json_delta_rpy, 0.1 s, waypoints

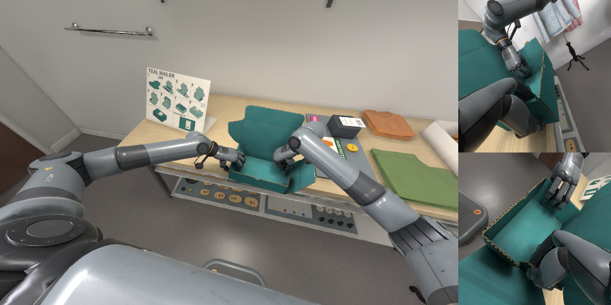R 567 -128 840, 2 -35 -94, 12 93 -35, 0, tips 17 32 122, 23 46 122, 6 47 121, -12 44 119. L 517 96 835, 7 -20 -98, -28 93 -22, 28, tips 18 -27 122, 25 -67 123, 6 -75 123, -17 -99 122. Base. Camera 123 19 1408, 64 15 -76, 24 -97 0

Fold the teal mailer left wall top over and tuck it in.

{"right": {"position": {"x": -2.0, "y": -0.2, "z": -7.0}, "rotation": {"roll": -0.7, "pitch": 1.3, "yaw": 0.2}, "thumb": {"thumb_x": 2.0, "thumb_y": 35.1, "thumb_z": -17.0}, "index": {"index_x": -1.0, "index_y": -18.1, "index_z": -10.6}, "middle": {"middle_x": 0.0, "middle_y": -8.7, "middle_z": -5.7}, "ring": {"ring_x": -0.1, "ring_y": -0.9, "ring_z": -0.8}}, "left": {"position": {"x": 6.7, "y": -3.1, "z": 0.8}, "rotation": {"roll": 1.4, "pitch": 0.5, "yaw": -7.0}, "grip": 0.39, "thumb": {"thumb_x": 0.0, "thumb_y": 3.0, "thumb_z": 2.0}, "index": {"index_x": 1.0, "index_y": -8.0, "index_z": 2.0}, "middle": {"middle_x": 0.0, "middle_y": -9.0, "middle_z": 1.0}, "ring": {"ring_x": 0.0, "ring_y": 2.0, "ring_z": 0.0}}, "base": {"forward": 0.0, "left": 0.0, "turn_left": -0.1}}
